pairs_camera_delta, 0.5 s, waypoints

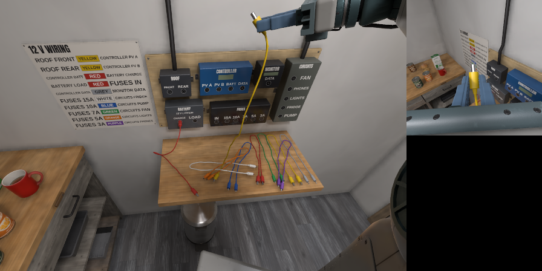R 127 -231 383, -85 -8 53, 46 -61 65, 15. Base. Head 15 43. Camera 1576, 0 -73 -68

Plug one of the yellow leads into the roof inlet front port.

position x=+8 y=-45 z=-59 rotation rx=+1.6 ry=+3.2 rz=+6.7 grip=-15 | base forward=+0 left=+0 turn_left=+0.0
